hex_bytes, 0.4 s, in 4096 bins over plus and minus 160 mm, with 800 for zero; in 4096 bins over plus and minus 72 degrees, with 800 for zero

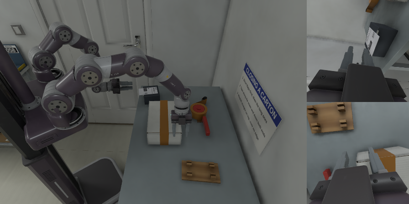R 110 732 588, -1 96 -28, -100 0 3, 52. L -180 732 1008, 99 7 12, -7 100 -1, 26. Base. Camera 868, -2 66 75, 100 4 0

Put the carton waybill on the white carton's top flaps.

7E17E67FF7FC8047FF7177EA81181A800800800B92814802800
